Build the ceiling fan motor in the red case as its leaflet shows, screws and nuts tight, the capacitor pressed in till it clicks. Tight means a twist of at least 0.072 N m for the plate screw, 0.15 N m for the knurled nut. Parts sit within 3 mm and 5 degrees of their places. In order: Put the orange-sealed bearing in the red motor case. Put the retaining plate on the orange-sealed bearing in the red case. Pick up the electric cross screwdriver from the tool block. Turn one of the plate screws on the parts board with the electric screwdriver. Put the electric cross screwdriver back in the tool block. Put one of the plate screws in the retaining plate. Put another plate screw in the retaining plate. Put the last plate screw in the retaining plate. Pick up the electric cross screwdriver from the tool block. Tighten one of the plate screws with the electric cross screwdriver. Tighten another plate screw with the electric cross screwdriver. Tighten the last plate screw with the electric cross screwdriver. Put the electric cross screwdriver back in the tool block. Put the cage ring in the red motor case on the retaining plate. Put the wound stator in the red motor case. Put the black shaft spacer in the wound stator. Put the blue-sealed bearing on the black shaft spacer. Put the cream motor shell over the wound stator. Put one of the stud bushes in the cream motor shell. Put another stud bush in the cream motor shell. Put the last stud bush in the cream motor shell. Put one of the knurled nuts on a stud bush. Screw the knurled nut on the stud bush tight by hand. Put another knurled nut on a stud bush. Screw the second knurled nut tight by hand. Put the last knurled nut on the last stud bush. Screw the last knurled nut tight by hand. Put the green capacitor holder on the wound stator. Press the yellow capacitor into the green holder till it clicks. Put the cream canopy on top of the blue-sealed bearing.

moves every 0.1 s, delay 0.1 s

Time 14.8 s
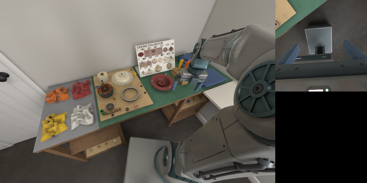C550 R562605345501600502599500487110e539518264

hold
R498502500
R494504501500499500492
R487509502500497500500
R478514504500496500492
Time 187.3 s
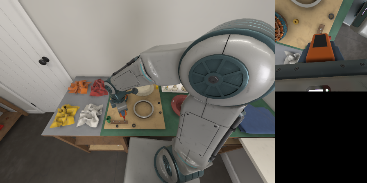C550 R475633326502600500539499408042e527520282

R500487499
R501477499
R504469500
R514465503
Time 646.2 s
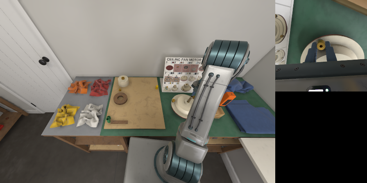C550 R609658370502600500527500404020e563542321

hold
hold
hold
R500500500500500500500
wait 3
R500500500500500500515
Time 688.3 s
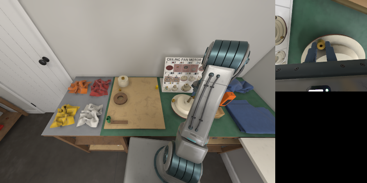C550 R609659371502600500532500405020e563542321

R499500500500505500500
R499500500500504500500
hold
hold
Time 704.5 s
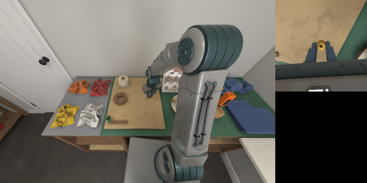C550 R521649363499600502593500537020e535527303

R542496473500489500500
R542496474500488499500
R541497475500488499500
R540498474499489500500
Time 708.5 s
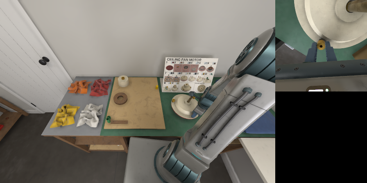C550 R592657331499600501572500569020e562526293

R499501500500515500500
R500501500500518500500
R500501501500518500500
R500501500500518500500
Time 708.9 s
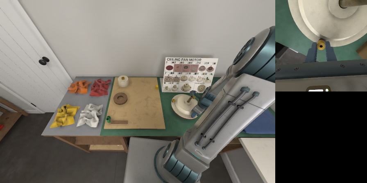C550 R592657331499600502583500555020e561526293

R500501500500519500500
R500501501500519500500
R500501501500519500500
R500501501500518500500
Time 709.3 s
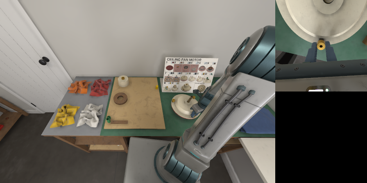C550 R592657332500600502595500531020e560526294

R500501501500518500500
R500501500500519500500
R500501500500519500500
R500501500500519500500
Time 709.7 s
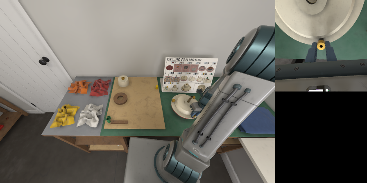C550 R592657332500600502600500505020e559526296

R500502500500518500500
R500502500500518500500
R500502500500519500500
R500502501500519500500
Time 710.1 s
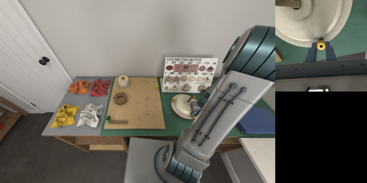C550 R593657332501600502598500478020e558526297

R500502501500517500500
R500502501500511500500
hold
hold
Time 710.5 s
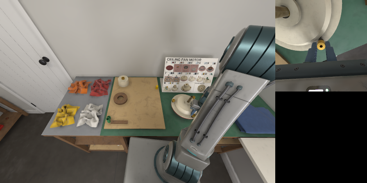C550 R593657332501600501590500456020e557527298

R500501500
R500500500
R500499500
R500498500
hold
R500497500
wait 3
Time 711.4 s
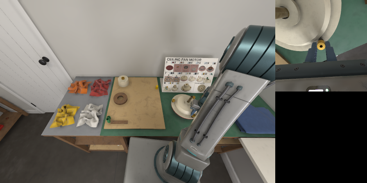C550 R593657332501600501590500456020e556527297

R500500500
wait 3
R500500500500500500515
R500500500500500500506
hold
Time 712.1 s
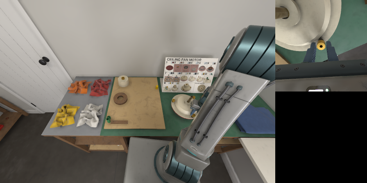C550 R593657332501600501590500456035e556527298

hold
R500500499500493500500
R500499499500476500500
R500498500500462500500
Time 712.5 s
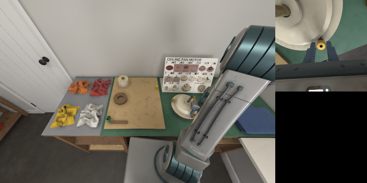C550 R593657332501600501593500463026e557527297

R500499500500456500500
R500500499500455500500
R500500499500456500500
R500500500500456500500
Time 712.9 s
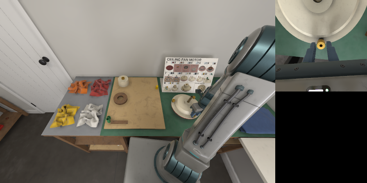C550 R592657331500600502596500526026e560526294

R500500500500455500500
R500500500500462500500
R499500500500479500500
hold
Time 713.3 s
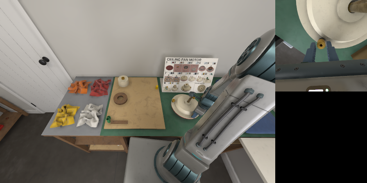C550 R592657331499600501566500575026e562526292

hold
R501500500500501500474
hold
R500500500
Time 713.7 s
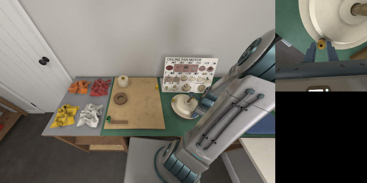C550 R592657331499600501565500576026e563526292

hold
hold
hold
R500500499500507500500
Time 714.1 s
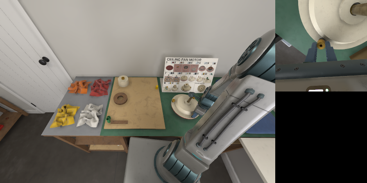C550 R592657331499600501565500576020e563526292

R500500499500525500500
R500500499500541500500
R500500499500548500500
R500500499500549500500
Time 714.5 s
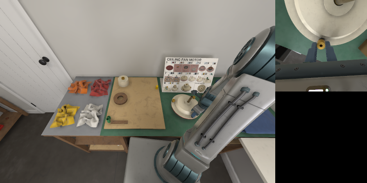C550 R592657331500600502590500543020e561526293

R500500500500548500500
R500500500500548500500
R500500500500548500500
R500500500500541500515
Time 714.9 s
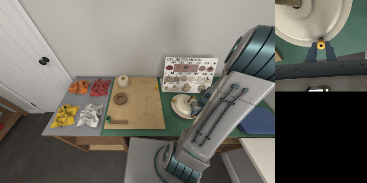C550 R593657332501600502596500473020e558526296

R500500500500523500505
hold
hold
R500500500500492500500
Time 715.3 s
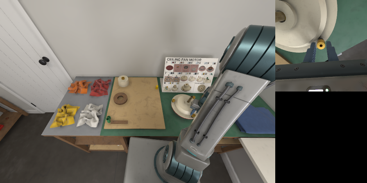C550 R593657332501600501584500446025e556526297

R499500500500474500500
R499500500500459500500
R500500500500453500500
R500500500500452500500
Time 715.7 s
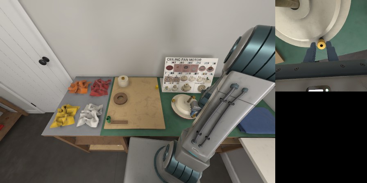C550 R592657332501600502599500486025e558526296

R500500500500452500500
R500500500500452500500
R500500500500452500500
R500500500500460500500
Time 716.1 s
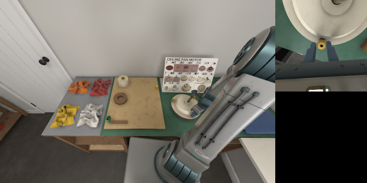C550 R592657331499600501584500554025e561526293

R500500500500478500500
hold
hold
R500500500500500500474
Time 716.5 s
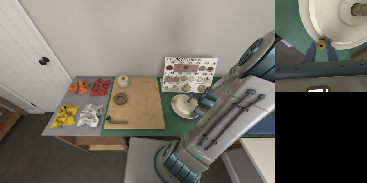C550 R591657331499600501566500575025e563526291

hold
hold
hold
R500500499500508500500
R500500499500526500500
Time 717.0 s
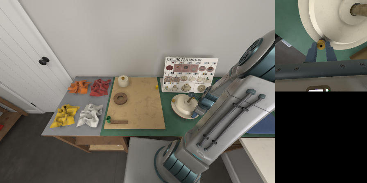C550 R592657331499600501565500576020e563526291

R500500499500541500500
R500500499500547500500
R500500499500548500500
R500500499500548500500
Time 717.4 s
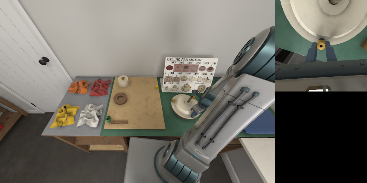C550 R592657331500600502594500535020e561526293

R500500499500548500500e489501509
R499500499500548500500
R499500499500541500500
R499500499500523500500
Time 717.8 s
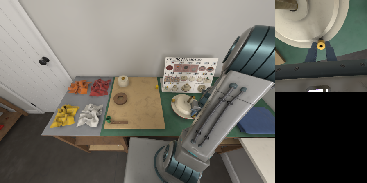C550 R593657332501600502594500466020e557526296

hold
hold
R499500499499500501514
R499500499499500501505
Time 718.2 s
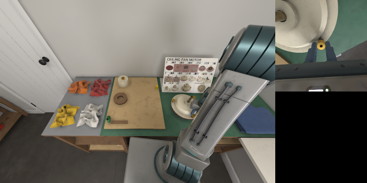C550 R593657332502600502585500448020e556526297

hold
hold
R500500500500499500500
R500499500500484500500
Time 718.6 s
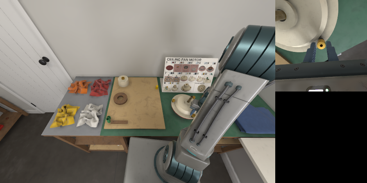C550 R593657332501600501585500448025e556526298

R501499500500466500500
R501499500500456500500
R501500500500453500500
R500500500500453500500
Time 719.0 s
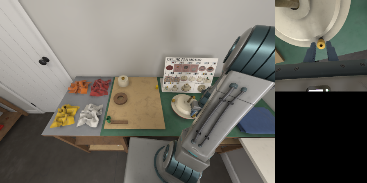C550 R593657332500600501599500486025e558526296

R500500500501453500500
R500500500501453500500
R500500500500454500500
R500500500500469500500
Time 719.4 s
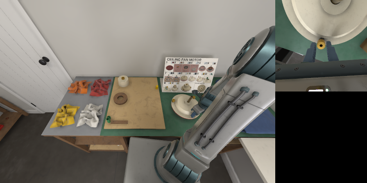C550 R592657331499600502585500553025e562526293

R500500500500487500500
hold
R500500500500500500475
hold
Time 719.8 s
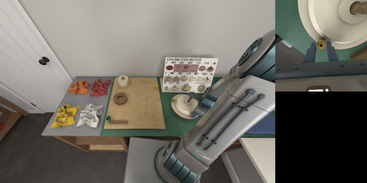C550 R592657331499600502566500575025e563526292

R500500500
hold
R500500500500501500500
R500500500500516500500
R500500500500534500500
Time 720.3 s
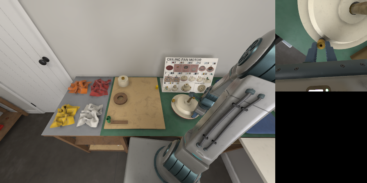C550 R592657331499600502567500574020e563526292

R500500500500544500500
R500500499500547500500
R500500499500547500500
R500501499500547500500
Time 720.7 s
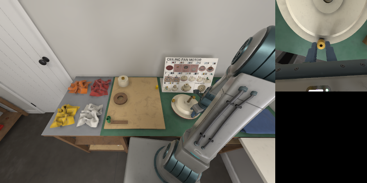C550 R592657331500600502597500525020e560526294

R500500499499546500500
R500500500499545500515
R500500500500531500506
R500500500500513500500
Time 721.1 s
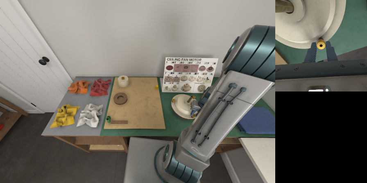C550 R593657331501600501591500459036e557526296

hold
R500500500500499500500
R500500500500484500500
R500501500500466500500
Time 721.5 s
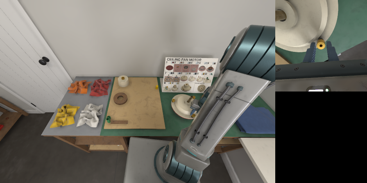C550 R593657331501600501586500449026e556526297

R500500500500456500500
R500500500500454500500
R500500500500454500500
R501500500500454500500
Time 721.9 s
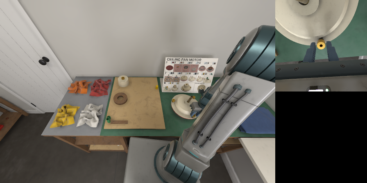C550 R592657331500600502600500504026e559526295

R501499500500453500500
R500499500500455500500
R500500500500469500500
R500500501500487500500
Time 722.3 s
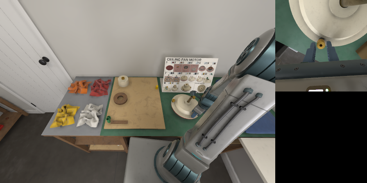C550 R592657331499600501575500566026e563526292

hold
R499500500500500500474
hold
hold
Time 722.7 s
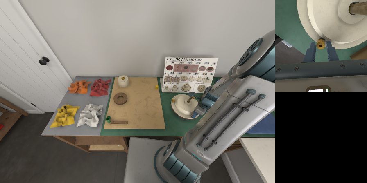C550 R592657331499600501567500574024e563526291

hold
R501500500500502500500
R500500500500516500500
R500500500500533500500
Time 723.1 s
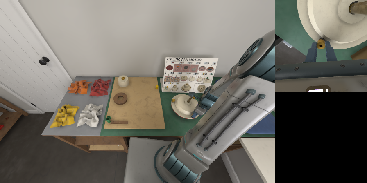C550 R592657331499600501570500572020e563526292

R500500500500543500500
R500500500500546500500
R500500500500546500500e489501509
R500500500500546500500
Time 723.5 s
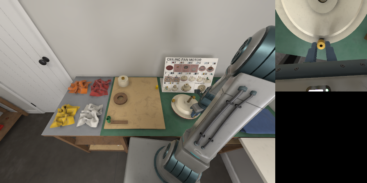C550 R592657331500600502598500517020e561526294

R500500500500546500500
R500500500500545500500
R500500500500531500500
hold
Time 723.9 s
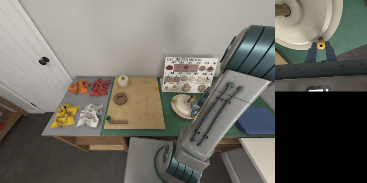C550 R593657332501600501589500454020e556526297

R500500500500502500500
hold
R500500500500500500515
R500500500500500500505
hold
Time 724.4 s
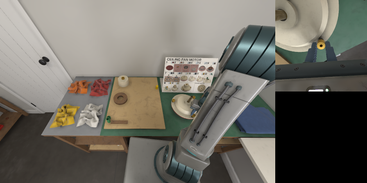C550 R593657332501600501586500450025e556526297

hold
R500500500500499500500
R500500500500485500500
R500500500500467500500
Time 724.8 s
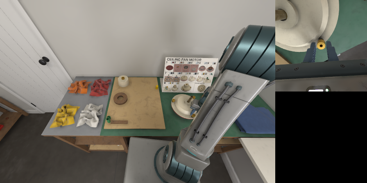C550 R593657332501600501588500452025e556526297

R500500500500457500500
R500500500500454500500
R500500500500454500500
R500500500500455500500
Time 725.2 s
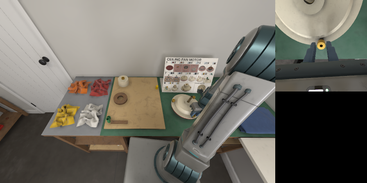C550 R592657332500600502599500513025e559526295

R500500500500455500500
R500500500500456500500
R500500500500469500500
hold
